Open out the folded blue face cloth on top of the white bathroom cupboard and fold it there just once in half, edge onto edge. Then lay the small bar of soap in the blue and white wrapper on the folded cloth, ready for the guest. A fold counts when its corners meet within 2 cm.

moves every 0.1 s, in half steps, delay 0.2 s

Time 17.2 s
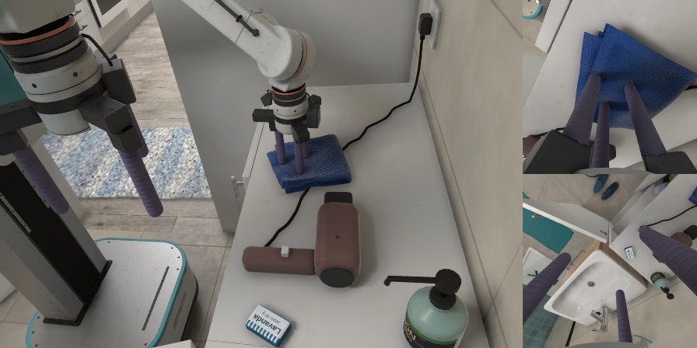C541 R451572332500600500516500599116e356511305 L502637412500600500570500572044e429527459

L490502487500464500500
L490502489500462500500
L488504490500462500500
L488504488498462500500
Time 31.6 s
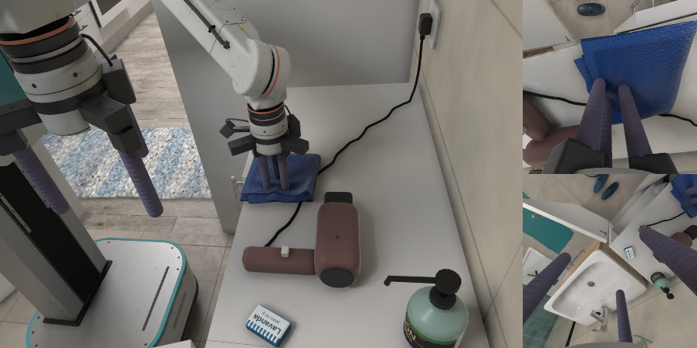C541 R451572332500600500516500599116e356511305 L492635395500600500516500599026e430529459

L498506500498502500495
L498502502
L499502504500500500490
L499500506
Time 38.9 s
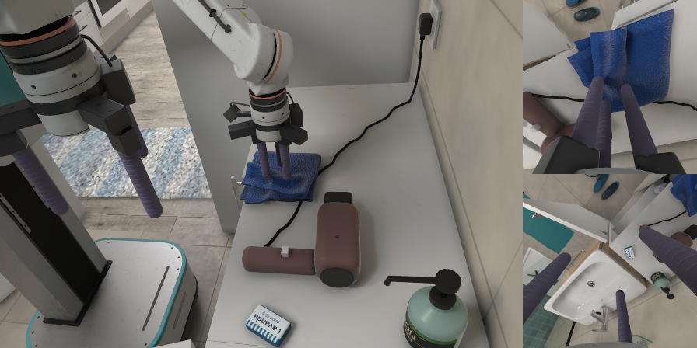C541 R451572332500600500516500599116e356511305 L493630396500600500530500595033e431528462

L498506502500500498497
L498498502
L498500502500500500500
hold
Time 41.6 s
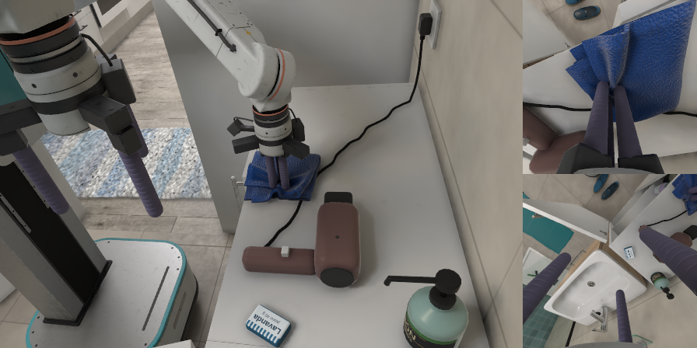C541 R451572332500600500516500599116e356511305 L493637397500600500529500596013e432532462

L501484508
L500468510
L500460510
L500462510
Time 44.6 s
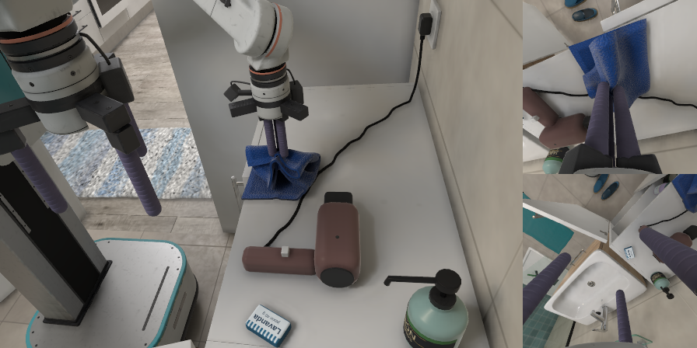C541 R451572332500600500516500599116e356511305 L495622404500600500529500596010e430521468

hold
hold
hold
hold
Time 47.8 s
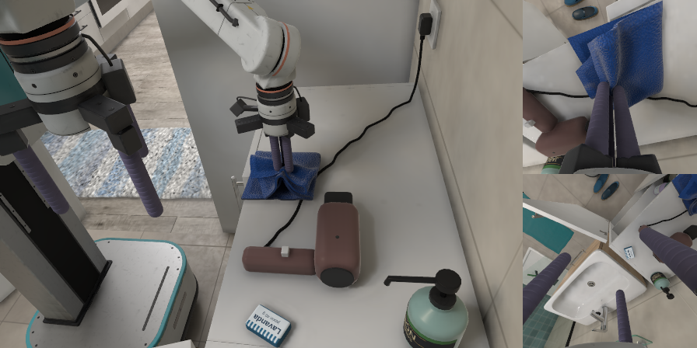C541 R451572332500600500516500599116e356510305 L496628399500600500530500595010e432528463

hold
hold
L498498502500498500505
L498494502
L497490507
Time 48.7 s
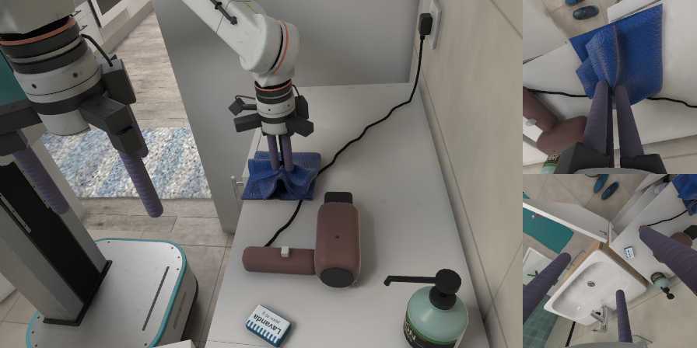C541 R451572332500600500516500599116e356510305 L496627400500600500529500596015e431526464

L499496504
L498498502
hold
hold
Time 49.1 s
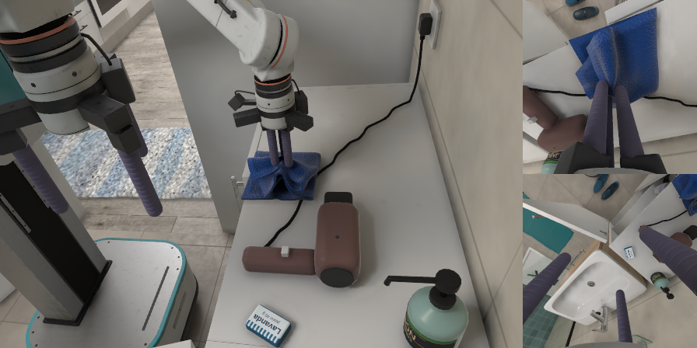C541 R451572332500600500516500599116e356510305 L496625401500600500529500596015e431525465

hold
L498496502500500500494
L498496502
L498496502500500500494
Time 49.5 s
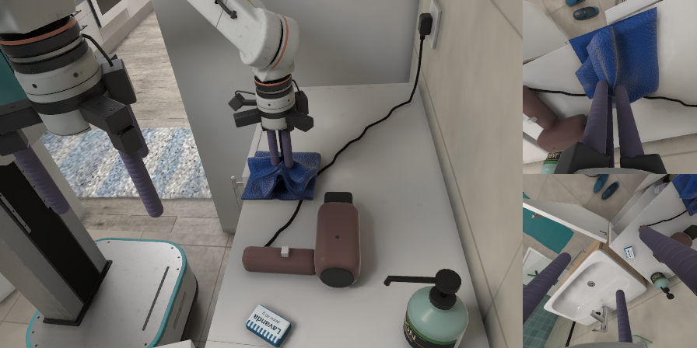C541 R451572332500600500516500599116e356510305 L496625401500600500529500596015e431525465

L499494504
L498486511
L497478517
L495474519
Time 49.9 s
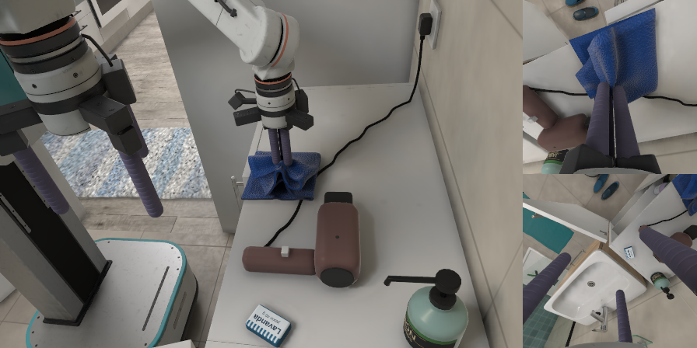C541 R451573332500600500516500599116e356510305 L496624401500600500529500596010e431525465

L495476519
L498486512
L499496506
hold
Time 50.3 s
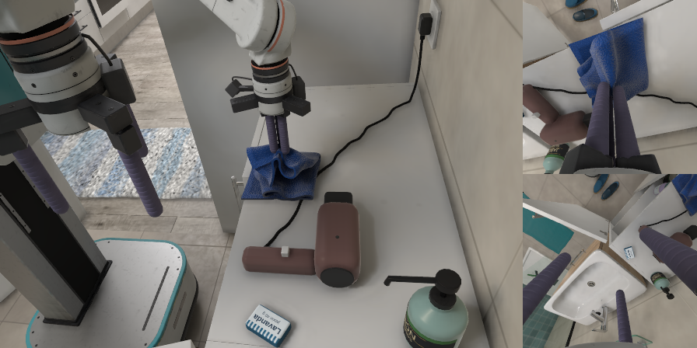C541 R451572332500600500516500599116e356510305 L496619405500600500529500596010e430520468

hold
hold
hold
hold
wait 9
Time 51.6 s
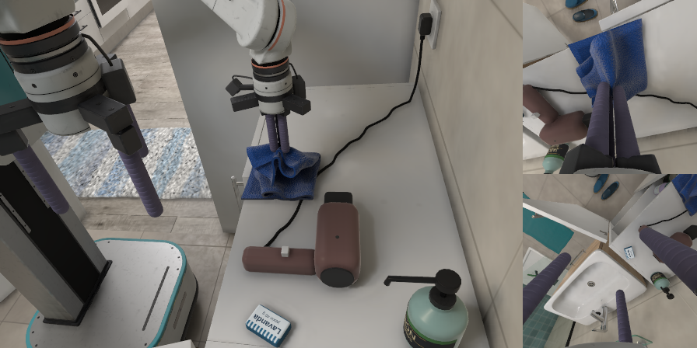C541 R451572332500600500516500599116e356510305 L496619405500600500529500596010e430520469

hold
hold
hold
hold
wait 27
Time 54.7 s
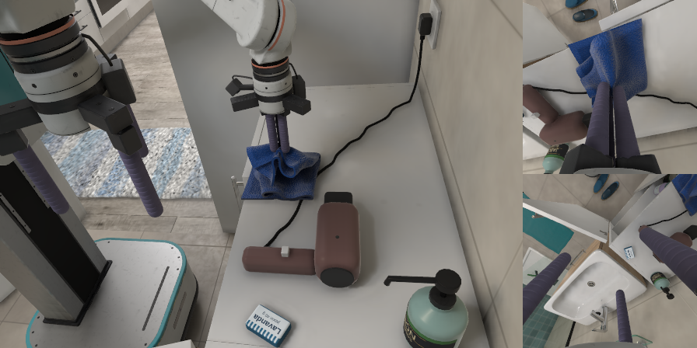C541 R451572332500600500516500599116e356510305 L496619405500600500529500596010e430520469

hold
L503476532500500500497e500486526
L508456562e498470549
L513456579500502500505e497466557
L511472583e499474555
L515490583502500500500e503486554
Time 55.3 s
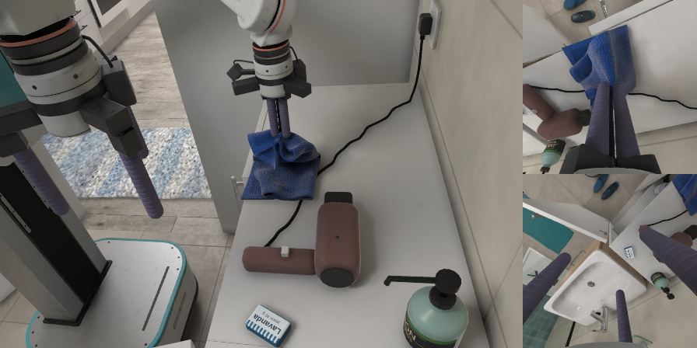C541 R451573332500600500516500599116e356511305 L497614413500600500530500596009e429516474

L517504582
L517520578
L513532571
L509542557
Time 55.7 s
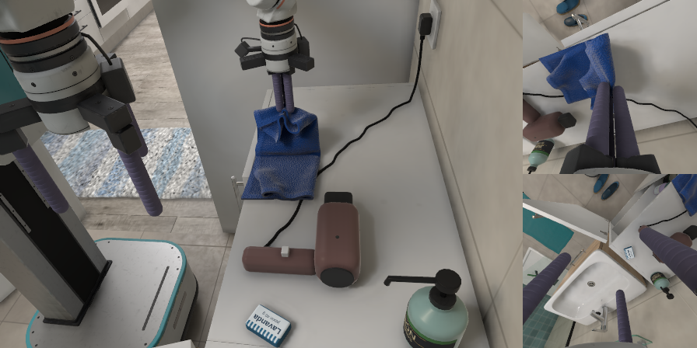C541 R451572332500600500516500599116e356511305 L501613431500600500530500595009e430512487

L508548547
L506554538
L505556534
L505556534e517532518
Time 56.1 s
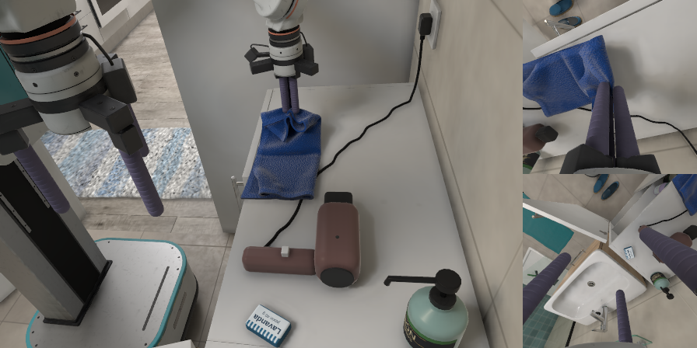C541 R451572332500600500516500599116e356510305 L503623443500600501530499595009e432514494

L505554532500500500531
L503534520
L502508512
L505498519500500498500
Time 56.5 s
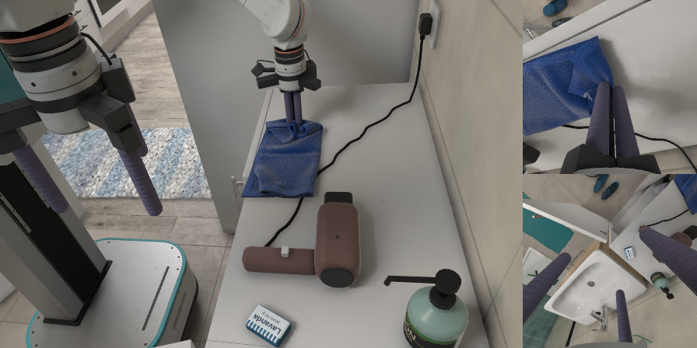C541 R451572332500600500516500599116e356511305 L505635450499600501530500595009e435521497

L510498535
L511488541
L510474537
L501450520
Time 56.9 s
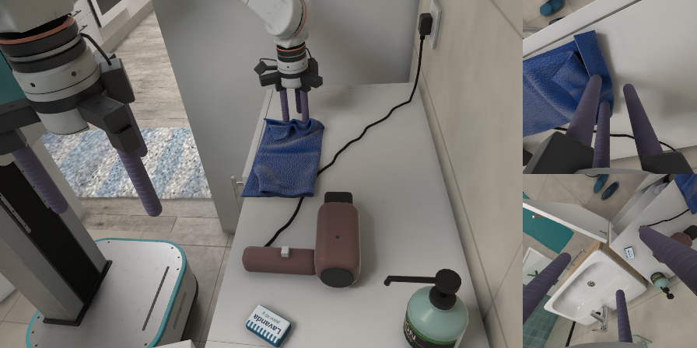C541 R451572332500600500516500599116e356511305 L507635456500600500530499595040e436521500

L486434502500500500510
L451454484500504500500e473456510
L425484476500508500500e475460508
L445498485e484476503
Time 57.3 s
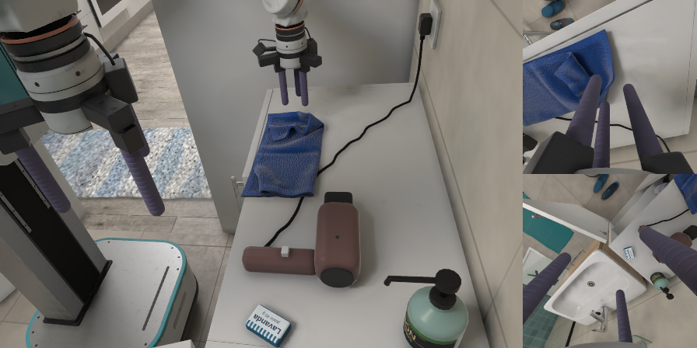C541 R451573332500600500516500599116e356511305 L506625459501600500530500595040e432516504

Le498494498
L500502500500500502500
hold
hold
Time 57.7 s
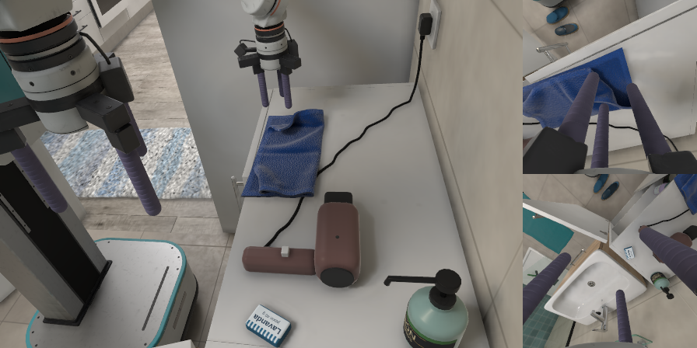C541 R451572332500600500516500599116e357511305 L496624456501600500533500594050e428510506

hold
hold
L498500500
hold
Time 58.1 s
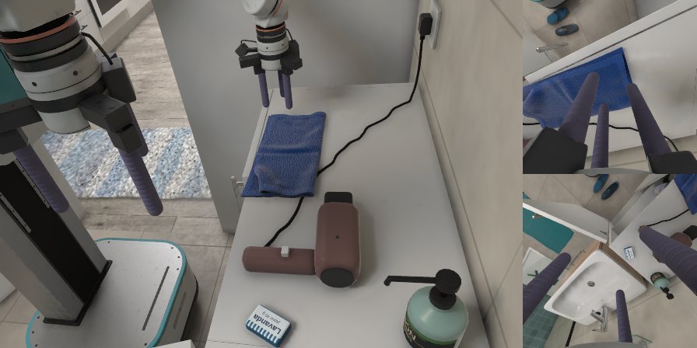C541 R451572332500600500516500599116e356510305 L496624456500600500533500594050e428510505

hold
hold
L496496501
L498498498
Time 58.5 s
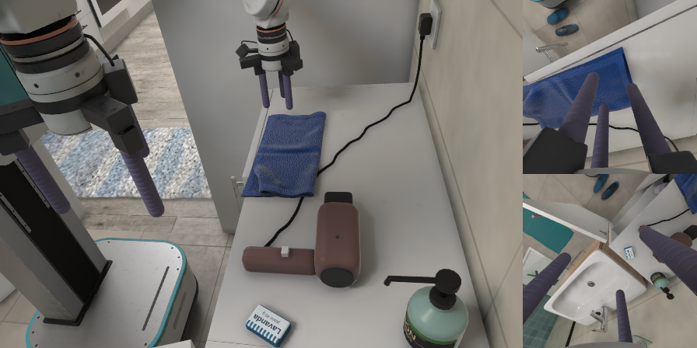C541 R451573332500600500516500599116e356510305 L497624456500600500533500594050e428510505

hold
hold
hold
L496496501
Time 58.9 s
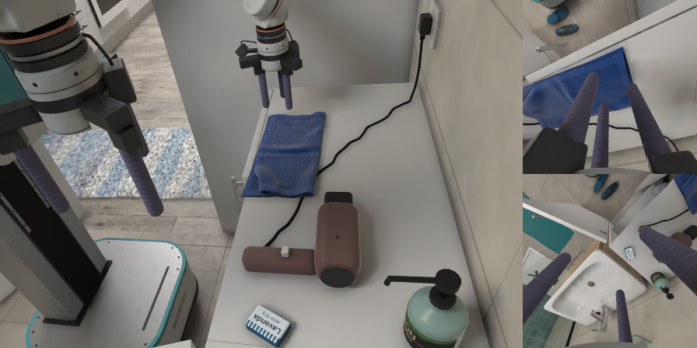C541 R451573332500600500516500599116e357510305 L497624456500600500533500594050e429510505

hold
L498502502498502498500
L499512504489506492500
L495520509479510483500
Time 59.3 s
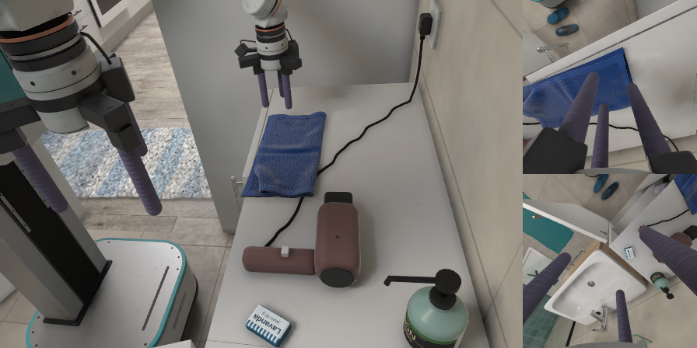C541 R451572332500600500516500599116e356510305 L496624456501600500534500594050e428510505

L492520511474512480500
L492520511475512482500
L493522507479510485500
L497528505484508488500e500526549
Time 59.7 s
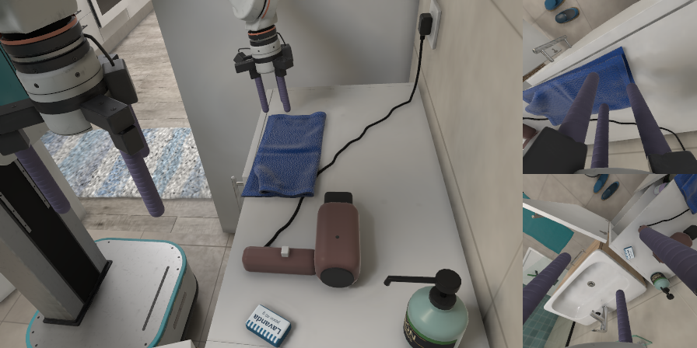C541 R451572332500600500516500599116e356510305 L496629457511598484541510591050e426509516

L500536502e506524525
L500534500e511518502
L498518498
L496504501500500500486
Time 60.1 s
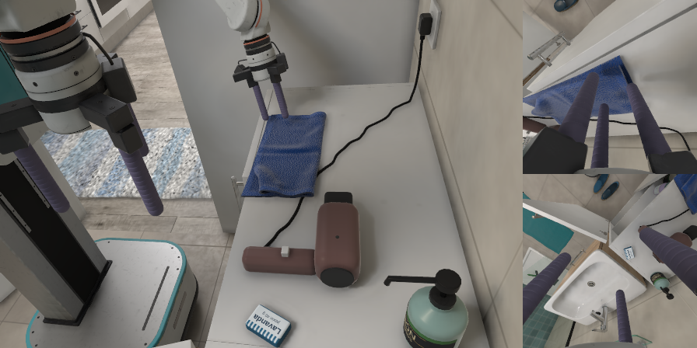C541 R451572332500600500516500599116e357511305 L495636458517595474546515587050e426514526

L494498503
L497500505500500498490
L499502504500500500490
L497502505500500500490
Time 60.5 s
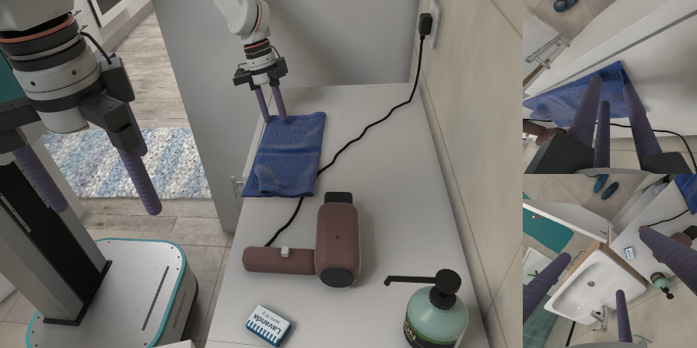C541 R450572332500600500516500599116e356511305 L495637459517595474547515587036e427515526

L495502505500500500490
L495500505500500500490
L496498503500500500490
L500498500500500500490
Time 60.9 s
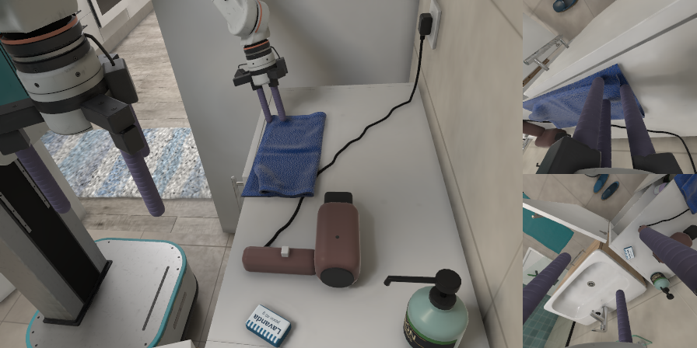C541 R451573332500600500516500599116e357511305 L494638460517595474546515587030e427515527

L500498498500500500490
L502498498
L502490500
L500478500500500500497
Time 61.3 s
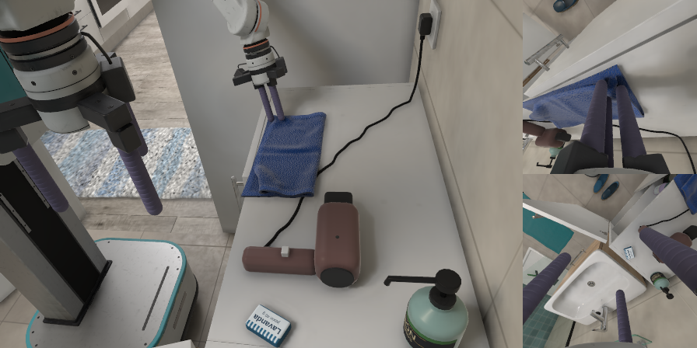C541 R451572332500600500516500599116e357511305 L495638460517595474546516587010e427516527

L504460499
L508456499
L506474499
L502494498
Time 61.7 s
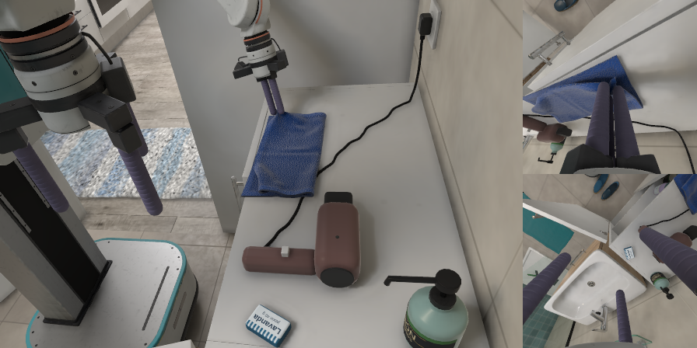C541 R451572332500600500516500599116e356511305 L496632460517595474546516587009e425514528

hold
hold
L496496501
hold
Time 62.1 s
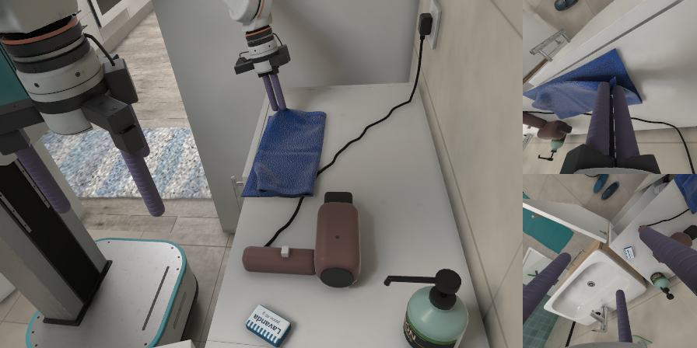C541 R451572332500600500516500599116e357511305 L497630460517595474546516587009e425513528

hold
hold
hold
hold
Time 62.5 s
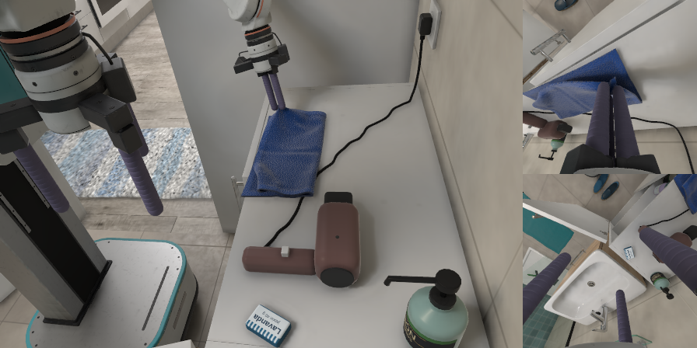C541 R451572332500600500516500599116e357511305 L496630460517595474546516587009e425513528

hold
hold
hold
hold
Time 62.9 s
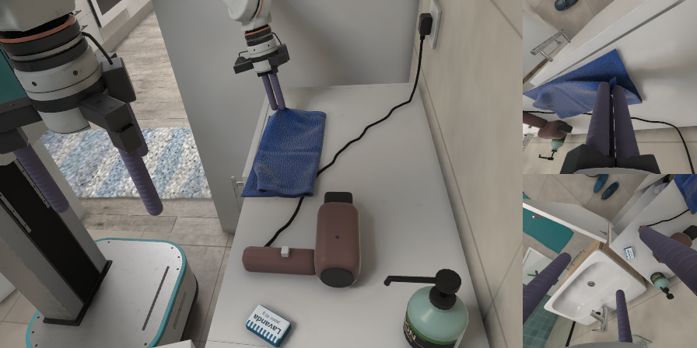C541 R451572332500600500516500599116e357511305 L496630460517595474546516587009e425513528

hold
hold
hold
hold
L508492489513508506500
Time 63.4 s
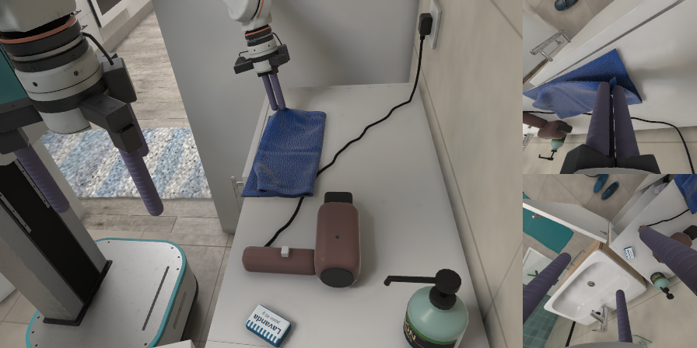C541 R451572332500600500516500599116e357511305 L496630460517595474546516587009e425513528

L517484479524518510500
L518480473529522514500
L520480472529522514500
L528478473524524510500
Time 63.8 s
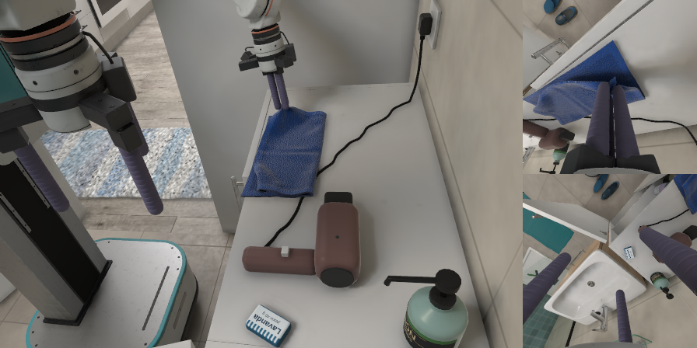C541 R451572332500600500516500599116e357510305 L499628457510598484553508584009e427513521

L539476476517526507500
L557476479511530504500e531548452
L574480482504534501500
L577492488500532498500
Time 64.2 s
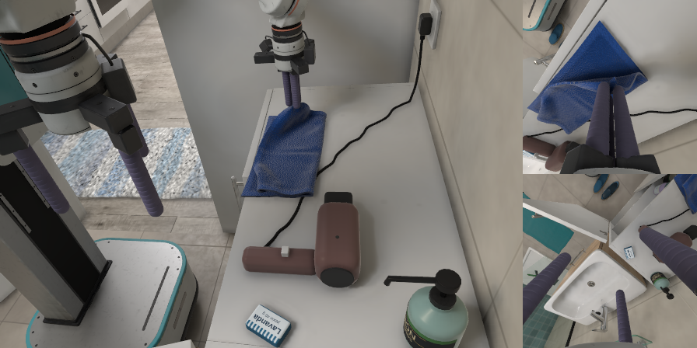C541 R451572332500600500516500599116e356511305 L507623451500600500569500573009e433518505

L573502490499528496500
L570508495499526494500
L569516499498526490500
L567524503500524488500
